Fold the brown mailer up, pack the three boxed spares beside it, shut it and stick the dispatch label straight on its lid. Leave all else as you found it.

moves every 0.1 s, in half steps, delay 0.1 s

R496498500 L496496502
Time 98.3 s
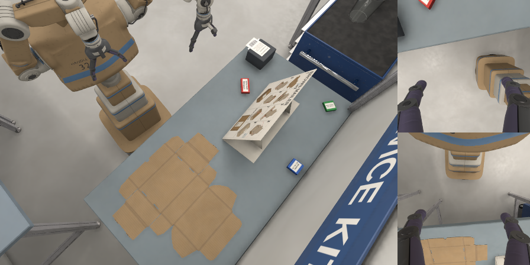C569 R405688396500600500578500563126t500426646i500574647e348629398 L504707449500600500422500438126t500575646i500426647e468636491

hold
L498496505498494501500
L498494512496488502500
L499492522493480503500
L499490529489470505500e502506540
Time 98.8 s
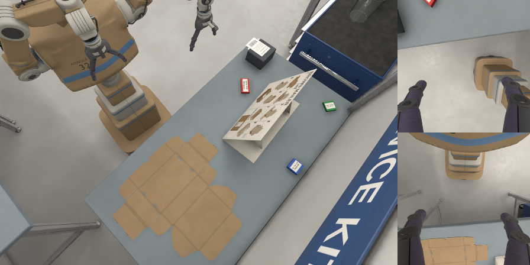C569 R405688396500600500578500562126t500426646i500574647e348629398 L504706451498600497427497431126t500575646i500426647e468637495

L498492536486462508500e499508550
L495494539483456511500e501514560
L491496541481450517500e505524568
L488500538481446521500e506532571
L482508536479444528500e508542575
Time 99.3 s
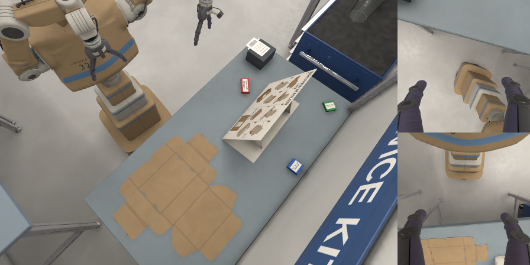C569 R405688396500600500578500562126t500426646i500574647e348629398 L503706461491597479463477410126t500575646i500426647e468642513

L475514528478442535500e508554577
L467520518477442542500e510568574
L458522503479446548500e515580565
L451522486480452556500e520590552
L446522471484456561500e524596537
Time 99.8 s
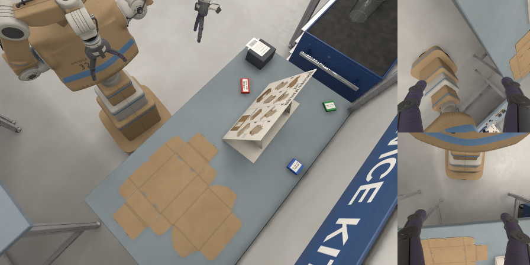C569 R405687396500600500578500562126t500426646i500574647e348629398 L494711463471582450525456414126t500575646i500426647e471662533

L450528463494456563500e525594522
L454532457505458563500e528588504
L451530447514460564500e532586489
L443524433520466563500e536576472
L436516425525474559500e536568457
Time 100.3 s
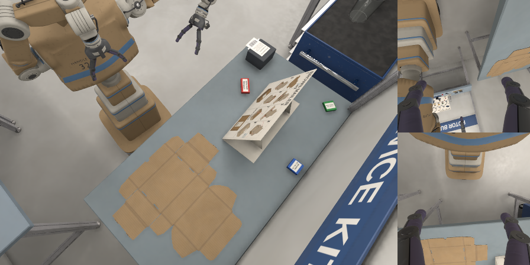C569 R405688396500600500578500562126t500426646i500574647e348629398 L482718451452564439570485430126t500575646i500426647e477682535

L425508421530480555500e541558444
L415496416536484550500e541540428
L411490422541488541500e539522418
L409486432546490533500e534504412
L409486443549490525500e526484413
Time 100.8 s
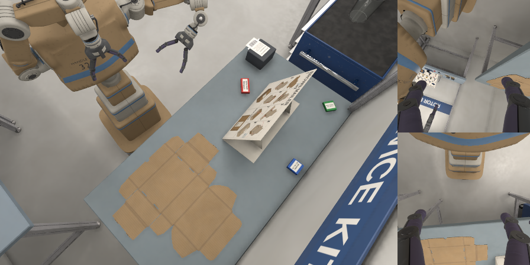C569 R405687396500600500578500562126t500426646i500574647e348629398 L460719430434557450575539446126t500575646i500426647e488694518

L412488455551488513500e521466415
L414490465554484503500e514452414
L425496475552480495500e503440420
L435500484552476489500e497430425
L450506495547474482500e488428436
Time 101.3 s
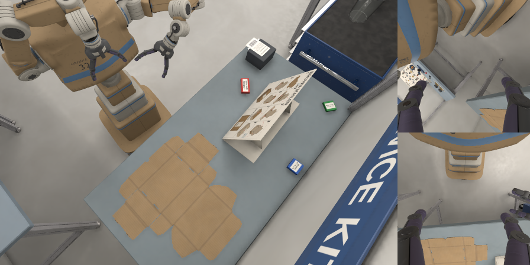C569 R405688396500600500578500562126t500426646i500574647e348629398 L437718420438575474579561488126t500575646i500426647e493680490

L463508500543470478500e481424445
L476510504537466476500e474424454
L485510506534462473500e469424463
L495510509528462473500e464428472
L501508508521464474500e465436478
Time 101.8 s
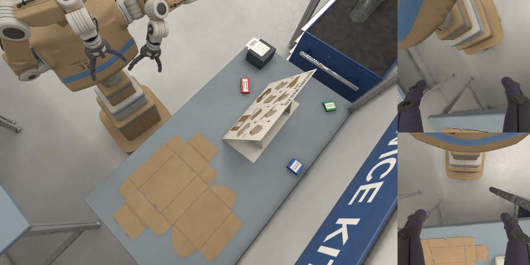C569 R405688396500600500578500562126t500426646i500574647e348629399 L433722421464592487586539532126t500575646i500426647e485660479

L508506508518466475500e466444482
L512504508514470477500e469452487
L512502508509474481500e471460493
R496498502 L509500507506478484500e476468495
L509500505503484488500e481476495
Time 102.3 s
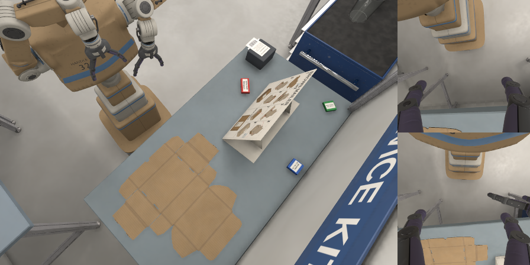C569 R405688396500600500578500562126t500426646i500574647e348629399 L437724423485598491579517558126t500575646i500426647e477648476

L503498503501490493500
L501498502500496496500
L498496501
hold
hold
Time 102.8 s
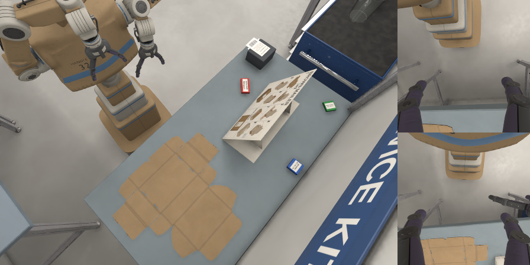C569 R405688396500600500578500562126t500426646i500574647e348629398 L438724423489599491577514562126t500575646i500426647e476646476

hold
hold
hold
L494496500
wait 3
R496494502 L496494502
R496484502e500488500 L496484502e511504491
R496472502e501472497 L496470502e517500484
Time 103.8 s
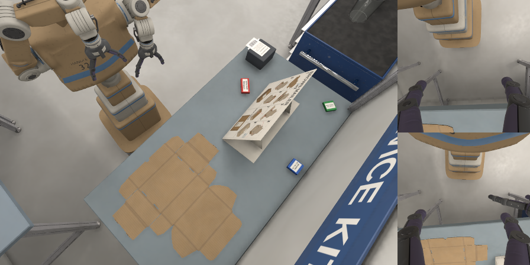C569 R405687396500600500578500562126t500426646i500574647e348628399 L438723424489599491578514562126t500575646i500426647e476646475

R496458500e503462501 L497456499e515488483
R496450500e505462513 L497450499e509480485
R496442502e504460520 L496444502e505476487
R496448502e504458514 L496448502e506472489
R496456502e503462503 L496456502e504472490
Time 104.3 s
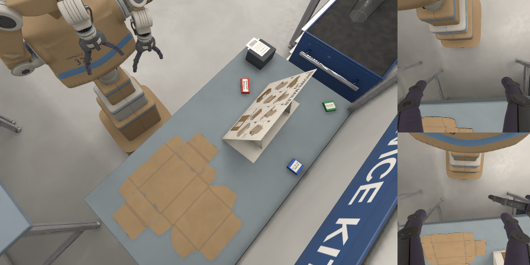C569 R405676397500600500578500562126t500426646i500574647e348619401 L438712424489599491577514562126t500575646i500426647e479642473

R497458499e504462500 L496456500e504472490
R497458499e504462500 L496456500e502472490
R496458502e504460500 L498456501e503470492
R496456502e503460503 L498456501e503470492
R496454500e503460503 L496454502e501468493
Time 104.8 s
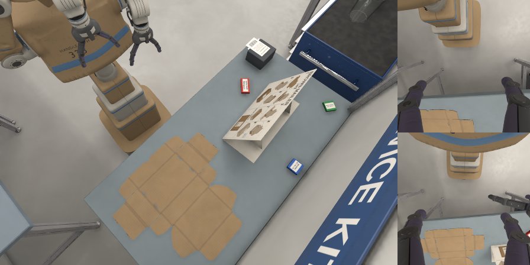C569 R405665397500600500578500562126t500426646i500574647e348608402 L438701423489599491578514562126t500575646i500426647e480634470

R496454500e503460503 L496454500e500464496
R496458500e504460498 L496458500e499462498
R496460500e505460496 L496460502e500460500
R496466500e505460487 L496466502e502464499
R496478502e505472487 L498478501e503476497
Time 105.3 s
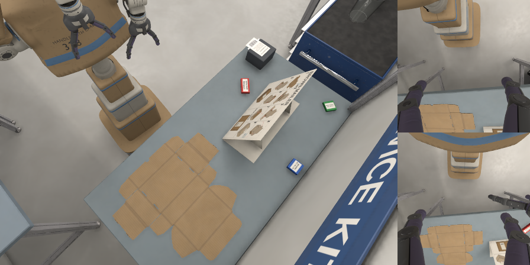C569 R405652396500600500578500562126t500426646i500574647e349594401 L438688424489599491577514562126t500575646i500426647e480622469

Re504490494
L496496502
hold
hold
hold
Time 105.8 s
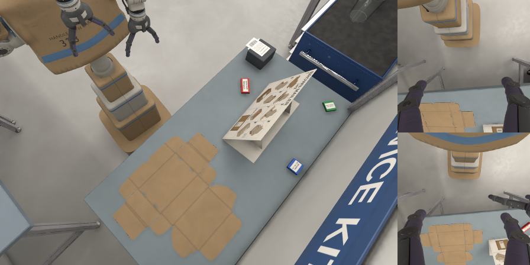C569 R405651396500600500578500562126t500426646i500574647e349593401 L438687424489599491577514562126t500575646i500426647e480621469

R496498500
Re492496497
Re484490494
Re481490495
hold
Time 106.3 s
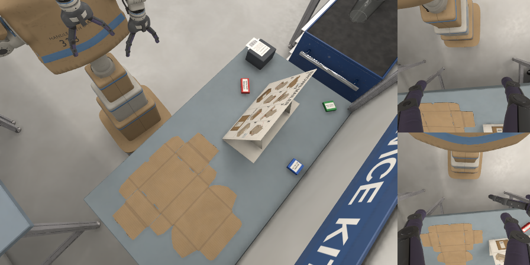C569 R405651396499600500578501562126t500426646i500574647e347592400 L438687424489599491577514562126t500575646i500426647e480620469

Re490496496
hold
hold
hold
B501500500
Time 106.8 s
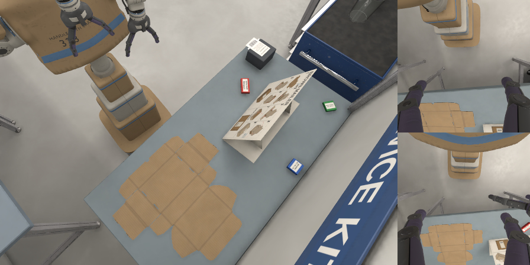C569 R405651396500600500578500562126t500426646i500574647e344590400 L438687424489599491577514562126t500575646i500426647e480621469

B505498501
B510496502
B514494504
B519492505
B525489506
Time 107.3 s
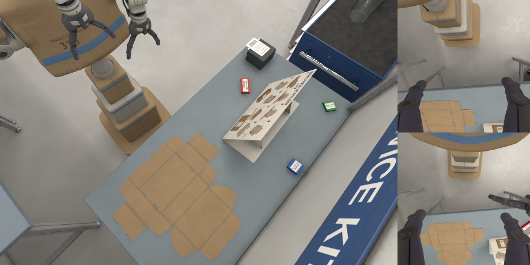C569 R408651391500600500577500563126t500426646i500574647e347590393 L440687418489599491577514562126t500575646i500426647e482621464

B529488506
B533486507
B537485508
B540484509
B543482510
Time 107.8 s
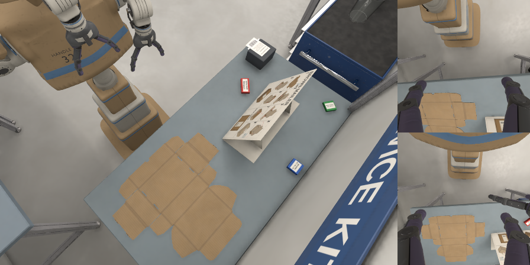C569 R415651373500600500576500565126t500426646i500574647e354590374 L447687401489599491575514565126t500575646i500426647e487621449

B544482510
B546481511
B548480511
B548481511
B548481511
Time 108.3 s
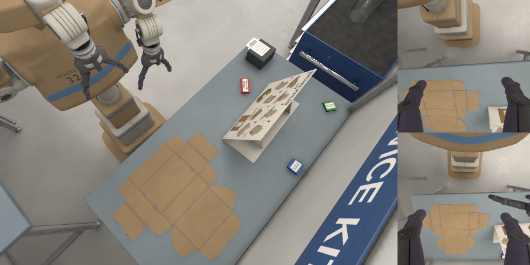C569 R426651350500600500573500568126t500426646i500574647e365590348 L456687379490599490572514568126t500575646i500426647e495621428

B546481511
B546481511
B543482510
B541483509
B537485508
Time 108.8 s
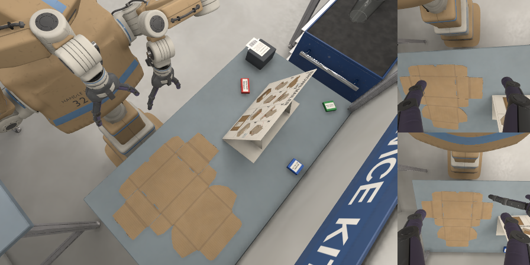C569 R437651328500600500570500571126t500426646i500574647e376590324 L466687358490599490570514570126t500575646i500426647e503620409

B535486508
B531487507
B526489506
B521491505
B517493504
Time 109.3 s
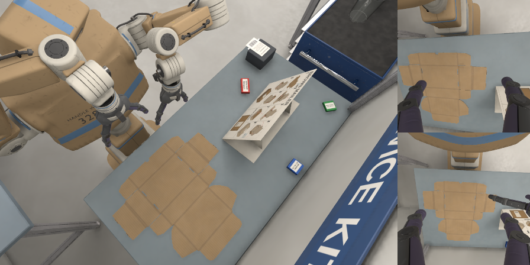C569 R445651314500600500569500573126t500426646i500574647e384590308 L473687345490599490568514572126t500575646i500426647e509620397

B511495503
B506497501
hold
hold
hold
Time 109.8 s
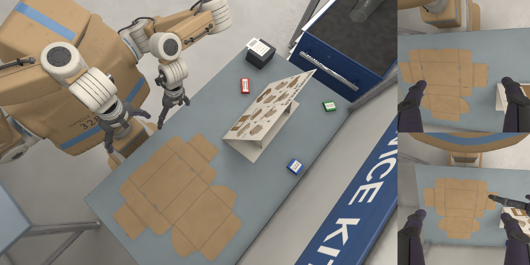C569 R447651311500600500568500573126t500426646i500574647e385590305 L475687342491599490568514572126t500575646i500426647e510620394

E491505
E467520
E436540
E411555
E404560
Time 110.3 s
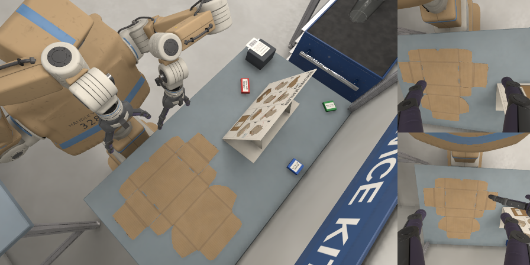C569 R447651311500600500568500573126t500426646i500574647e386590305 L475687342491599490568514572126t500575646i500426647e510620394

E419550
E449532
hold
hold
hold
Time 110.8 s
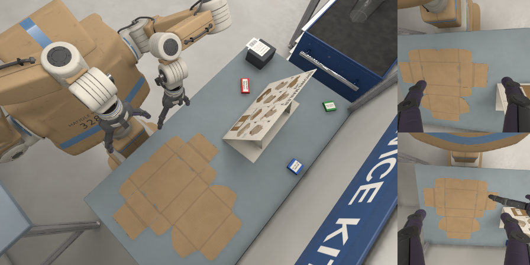C569 R447651311500600500568500573126t500426646i500574647e386590305 L475687342491599490568514572126t500575646i500426647e510620394

hold
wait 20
R507528469t500508500i500492500 L492526497t500492500i500508500e502504496
R518560440t500512500i500488500 L488556492t500488500i500512500e502506490
R522582430t500511500i500489500 L488572490t500489500i500512500e502508487
R519586438t500505501i500497501 L490570493t500491500i500511500e500510486
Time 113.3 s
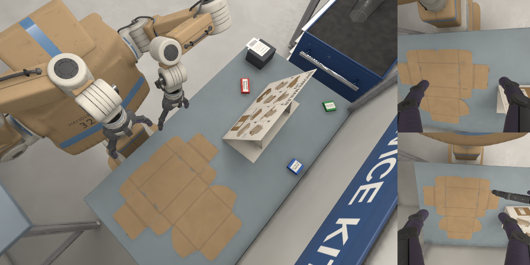C569 R450659303499600500568500573113t500435646i500564647e390593295 L474695341491599490568514572113t500565646i500435647e510621392

R512590451t500511502i500481502 L492566497t500493500i500511500e506522483
R508594459t500499499i500497499 L492568500i500511500e511536476
R508600465t500499499i500500499 L492570500t500495500i500511500
R508602468t500498499i500501499 L493570498t500494500i500511498
R507604475500502497500t500501499i500504499 L494570497t500493500i500511494
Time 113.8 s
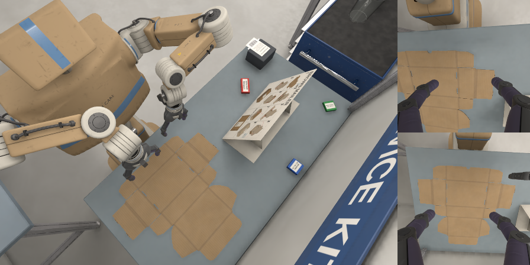C569 R454685291499600500568501573102t500439646i500557647e398604280 L472714340490599490568514572088t500556646i500451647e512631385

R505604479 L496570498499502499500t500492500i500512489
R502604482e532556473 L496568501t500492499i500512486
R502604485 L496570501t500492496i500506491
R500604489 L496568501t500492493i500503494
R500604492 L496568501t500492490i500502498
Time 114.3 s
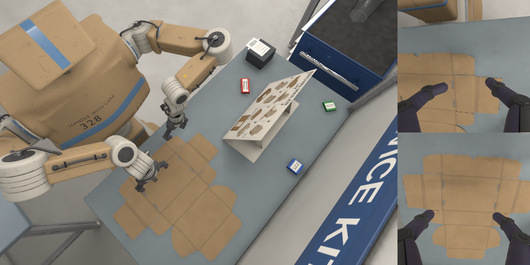C569 R456711286499600500569500572102t500440646i500559647e405616273 L472732340490599490569514572060t500544645i500468633e514642381

R500602492 L497568500t500489487i500502498
R500604494e528592480 L497564500t500488495i500507497
R497604497e522606477 L497538500t500502501i500501500
R496598498e517598489 Lt500502499
R496560498e510558499 L496498501t500501496i500497501
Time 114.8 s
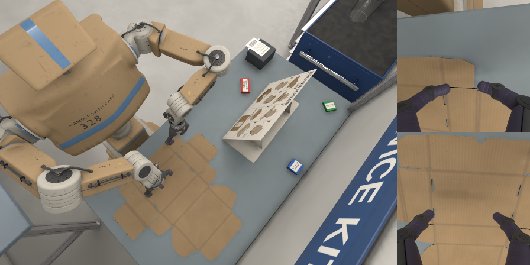C569 R456740284499600501569500573102t500440646i500559647e413639268 L472749340490599490568514572042t500531634i500472630e514656379

Re503520500 Lt500496496i500503499
R497498500 Lt500492499i500513495
Lt500500499i500500499
Lt500501499i500496501
hold
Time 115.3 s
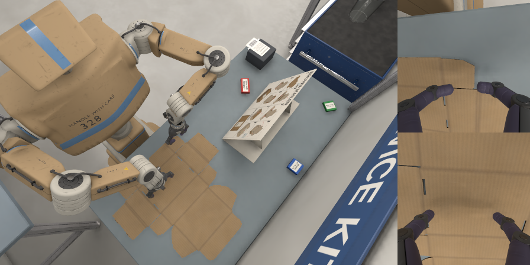C569 R456748284500600500569500573102t500440646i500559647e414646268 L471749340491599489568514572034t500528631i500478628e514656379

R497496500 L499496499
R494494500
hold
hold
hold
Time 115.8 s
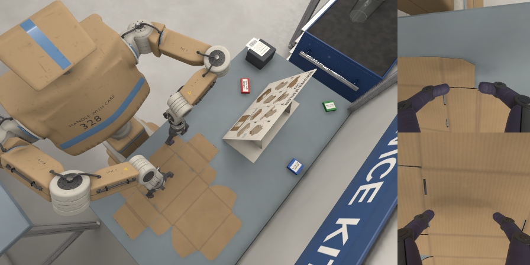C569 R456748284500600500569500573102t500440646i500559647e413646267 L472749340490599489568514572044t500531630i500470630e514656379

R496520501500502500500 L497524500501502499500
R496538501e506544497 L499548499
R497536500500502500500e503544500 L499536499
R496522498 L499510501500500500500
R496514501
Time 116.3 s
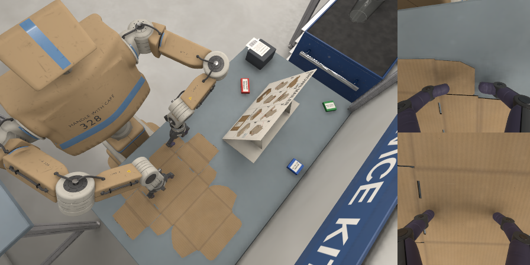C569 R456755284500600500570500572102t500440646i500559647e414653267 L472756339491599490569513571044t500531630i500470630e513661378

R496508501
hold
Rt500500501
hold
hold
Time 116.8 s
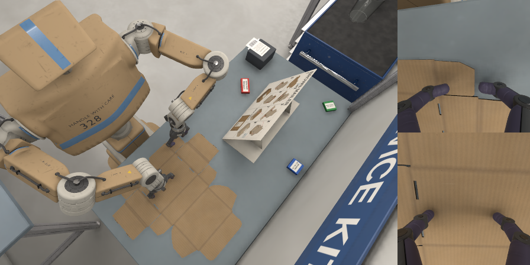C569 R456755284500600500570499572103t500440646i500559646e414653267 L472756340491599490569514571044t500531630i500470630e513661378

R494514500 L497500500
R494518500i500501501 L499502499
L499512499
L497522497
L492518494
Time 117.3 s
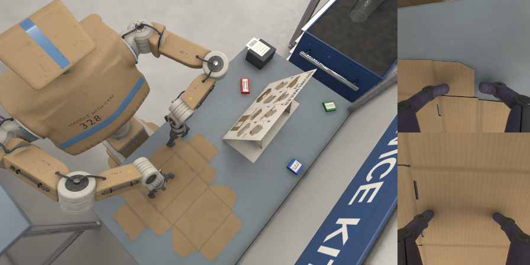C569 R456755284500600500570500572103t500440646i500559646e414653267 L472758339490599490569514571044t500531630i500470630e513664378

Ri500502501 L489506491
R494520500 L486504488
L486502488
L490494493
Rt500501501 L492484494t500499502
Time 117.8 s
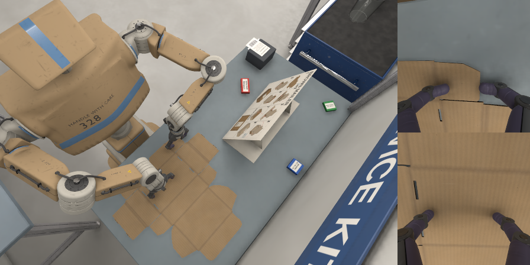C569 R456755284500600500570500572103t500440646i500559646e414653267 L470759338491599491569512571045t500532629i500470630e512664375

L490472493
Ri500503501 L489462491t500496500
L484458485
L479458481t500494499
L474460475t500492498
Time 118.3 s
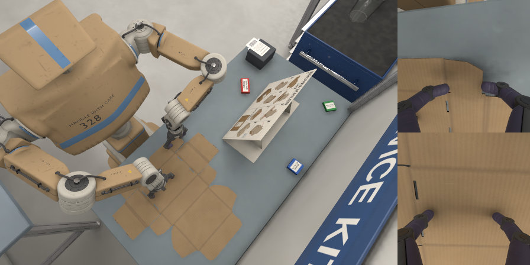C569 R456755284500600500570500572103t500439646i500558646e414653267 L469752336491599491569513571050t500536632i500470630e511660373

Rt500502501i500504501 L475468477t500490497
L499488501t500488496
L523512528t500487497
Rt500502500 L533538535t500491498
R496520501i500504500 L527554529t500500501e516532537
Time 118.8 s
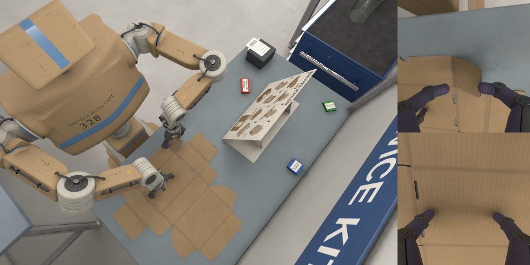C569 R456755284500600500570500572102t500440646i500559647e414653267 L470749337491599490569513571040t500526629i500470630e513659377

Rt500501500 L509550513t500505501
L496532498t500506501
L484514485
L477500478
Rt500501501 L473484474499500501500
